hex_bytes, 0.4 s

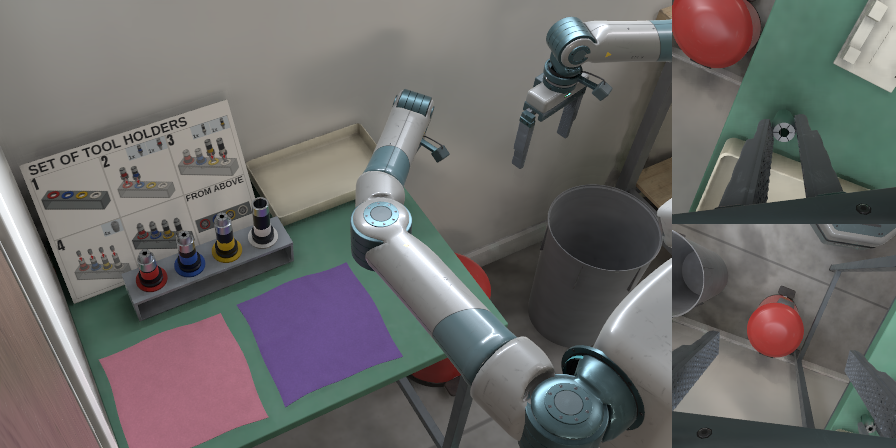R 430 1157 1178, 0 100 0, -77 0 -64, 128. L 135 1328 1199, -10 99 5, -48 0 -87, 23. Base. Camera 1366, 1 77 64, 100 -1 0

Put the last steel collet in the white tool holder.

80080080080080080000078A8536088038097F2FFF800800800
